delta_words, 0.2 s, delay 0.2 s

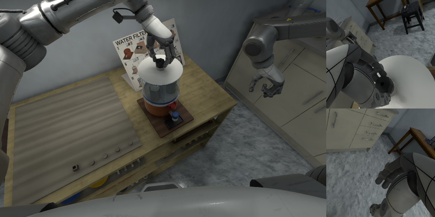R 418 463 405, 0 100 0, 91 0 -42, 42, tips 14 22 134, 26 79 135, 7 80 135, -11 44 71. L -12 351 467, -1 100 -1, -90 0 44, 31, tips 15 -27 134, 26 -75 136, 6 -73 135, -11 -44 67. Base. Head -6 56. Camera 667, 0 83 56, 100 0 0

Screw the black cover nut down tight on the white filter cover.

R left 1 up 1 near 1 tipaway 0 open 1t500500500m500500500r500500500 L left 2 near 1 ccw 29 tipleft 1 open 8t499505500i500496500m500494500r500500501 B500500500 E500500
